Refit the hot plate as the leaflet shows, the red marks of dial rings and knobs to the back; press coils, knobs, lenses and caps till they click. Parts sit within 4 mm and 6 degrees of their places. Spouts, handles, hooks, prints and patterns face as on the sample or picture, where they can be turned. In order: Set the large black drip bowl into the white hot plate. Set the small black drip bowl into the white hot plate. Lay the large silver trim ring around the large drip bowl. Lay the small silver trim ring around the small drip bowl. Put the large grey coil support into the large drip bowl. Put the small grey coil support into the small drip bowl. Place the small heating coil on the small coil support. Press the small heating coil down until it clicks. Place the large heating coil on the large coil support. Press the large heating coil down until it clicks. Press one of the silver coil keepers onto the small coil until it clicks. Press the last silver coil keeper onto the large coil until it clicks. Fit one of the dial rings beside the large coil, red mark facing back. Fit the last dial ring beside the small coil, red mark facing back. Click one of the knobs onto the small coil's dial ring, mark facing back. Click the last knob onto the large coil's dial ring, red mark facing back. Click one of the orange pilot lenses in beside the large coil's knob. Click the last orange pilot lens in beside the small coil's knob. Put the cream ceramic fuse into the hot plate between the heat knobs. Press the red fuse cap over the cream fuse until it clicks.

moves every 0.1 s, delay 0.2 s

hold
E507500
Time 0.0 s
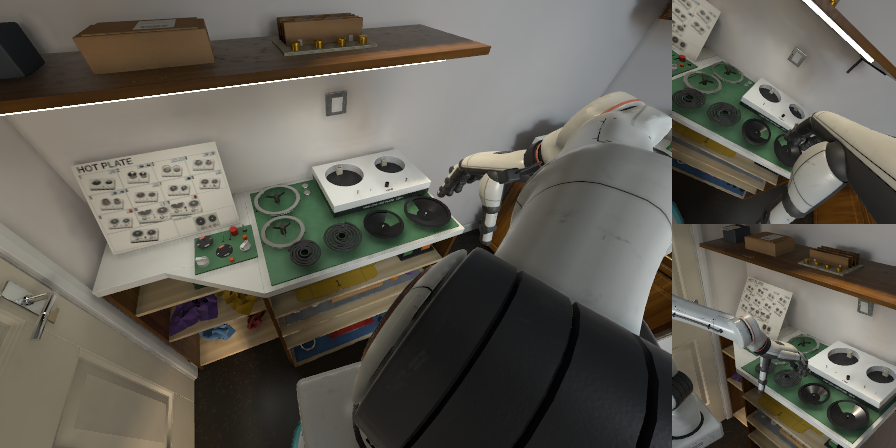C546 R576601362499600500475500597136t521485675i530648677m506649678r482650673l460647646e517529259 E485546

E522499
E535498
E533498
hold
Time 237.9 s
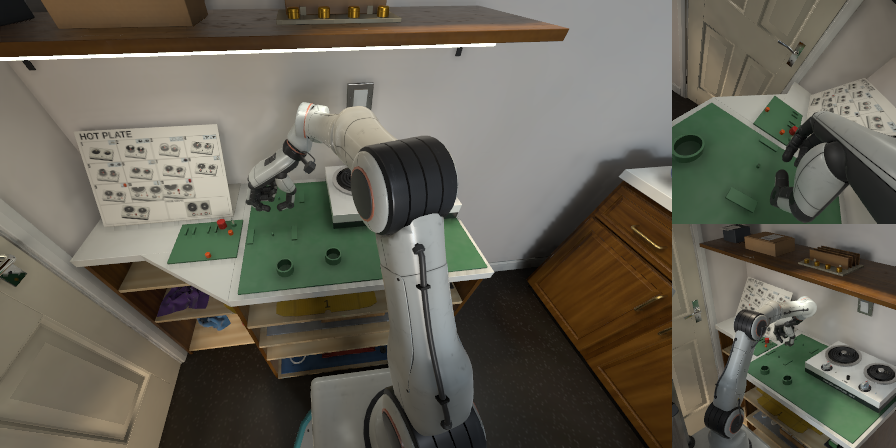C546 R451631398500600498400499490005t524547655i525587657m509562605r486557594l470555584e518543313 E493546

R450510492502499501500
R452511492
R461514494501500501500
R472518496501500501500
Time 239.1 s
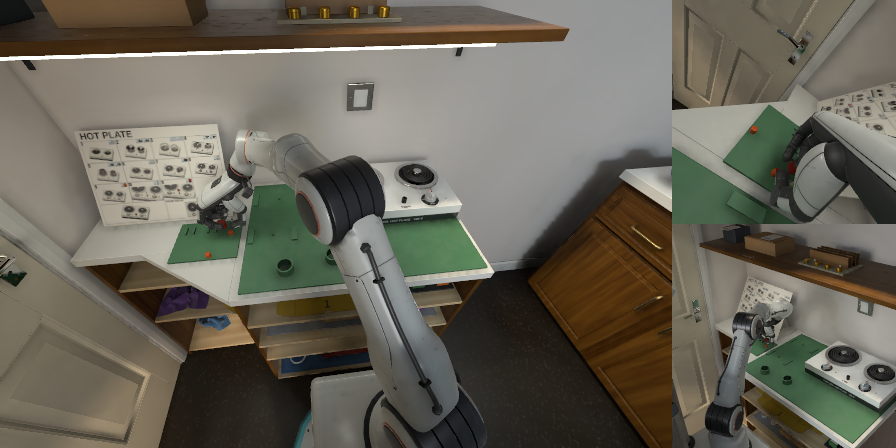C546 R415645393500600499401500488005t524547655i525587657m509562605r486557594l470555584e502553319 E493546

hold
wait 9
R502503500
R502508500
R501511499
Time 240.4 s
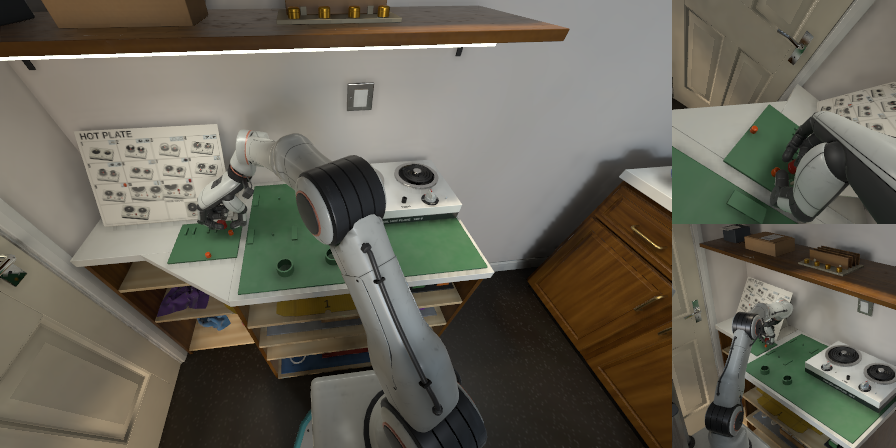C546 R415645393500600499401500488005t524547655i525587657m509562605r486557594l470555584e502553319 E493546

R501509499
R501505499
hold
hold
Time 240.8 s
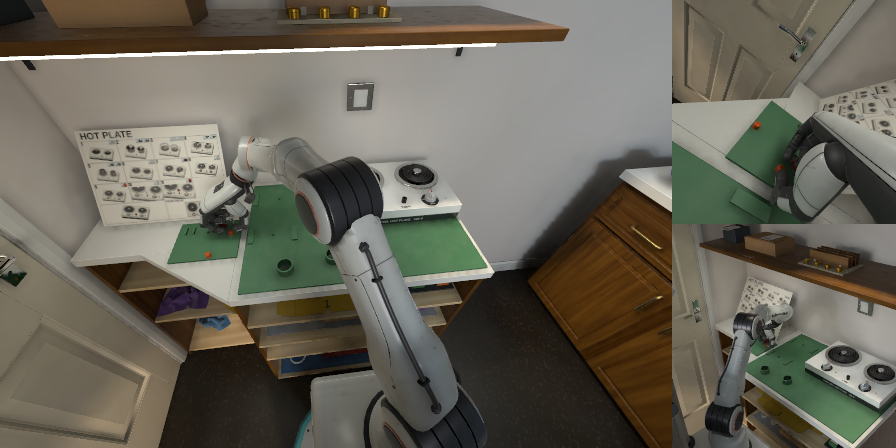C546 R416649393500600499401500488005t524547655i525587657m509562605r486557594l470555584e501554319 E493546

Rt500503499i500497500
Rt500506499i500495500
hold
Ri501495500
Rt500502500i501495500
Rt500498500i500499500
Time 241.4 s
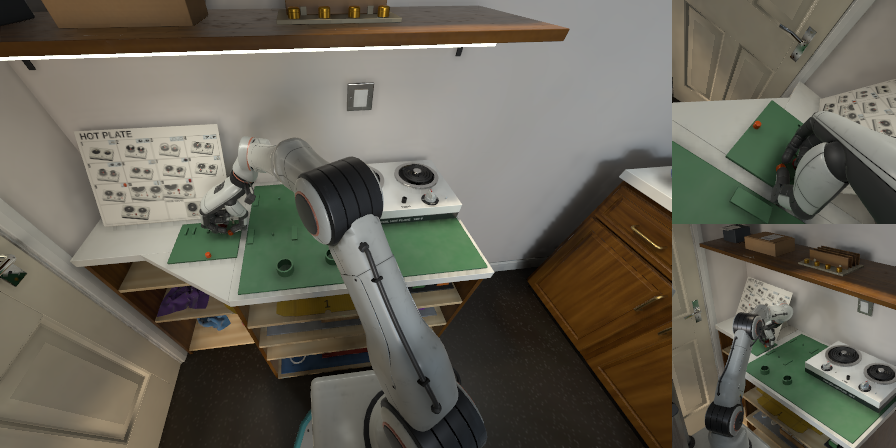C546 R416650393500600499401500488000t524551654i525583657m509561605r486557594l470555584e501554320 E493546

Rt500501499i500498498m500500499r500500499
Rt501504497i501495496m500500495r500500496l500501497
Rt501508497i501492496l501500496
Rm500500495r500500496l501501496
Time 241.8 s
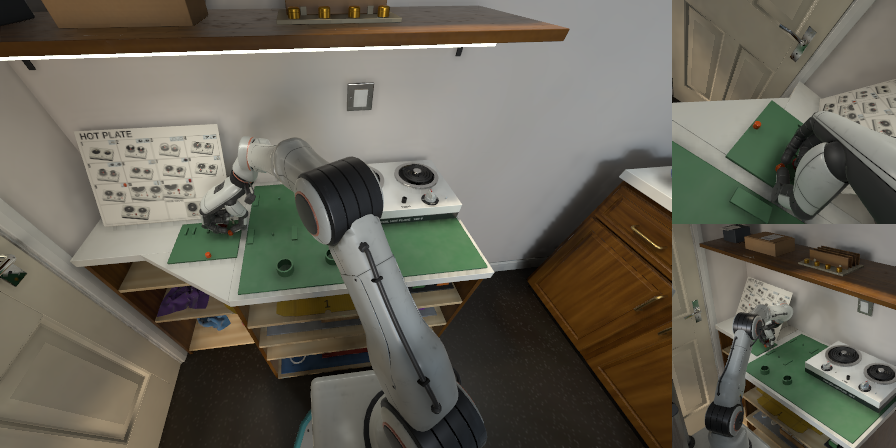C546 R415650393500600499401500488000t524552655i526581657m509561605r486557594l470555584e501554320 E493546

Rm500500495r500500496l501501496
Rr500500496
Rm500500496r500501496l500501497
R501498499m500500496r500501496l500501497
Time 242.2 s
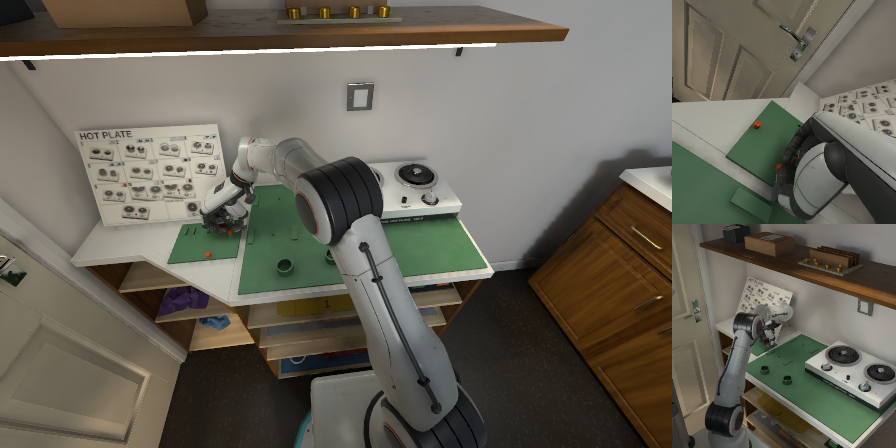C546 R416650393500600499401500488000t525552655i526580657m509562599r486557588l470556579e501554320 E493546

R501491499
R503483500m500500496r499501496l500501497
R512475501500502500500
R523473502500505500500m500501497r499501497l500501498
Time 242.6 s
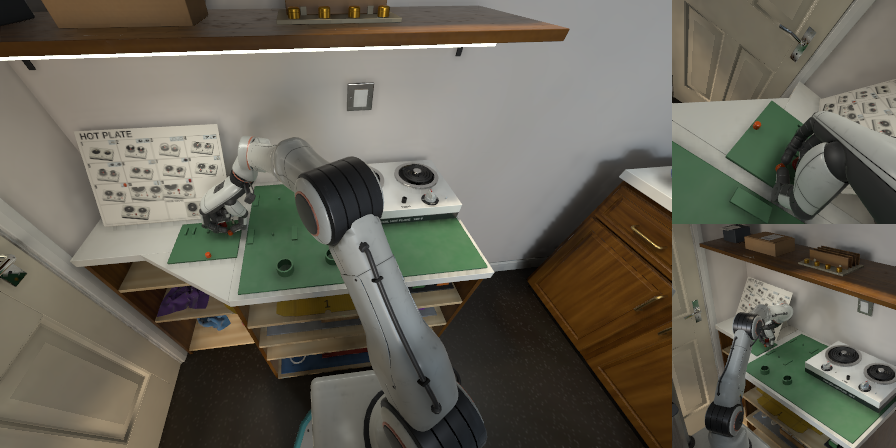C546 R416649393500600499401500488000t525552655i526580657m509562593r486557584l470558575e502554319 E493546

R537477504500508500500
R548485506500509500500m500502498r500502499l500501499
R553489507499510500500
R554489507499511499500
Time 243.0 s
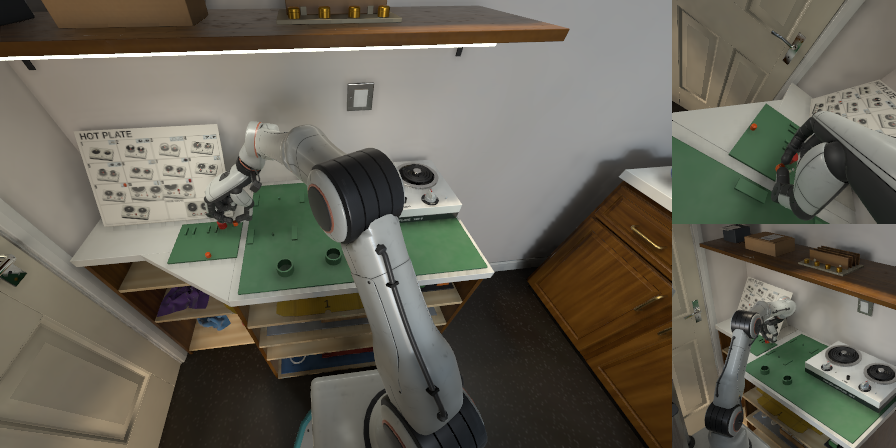C546 R425639394500600500400500495000t525552655i526580657m509563590r486558580l469559573e508547315 E493546

R553489506500510499500r500502499
R553489506500510499500
R553489506500511499500
R553489507500511499500
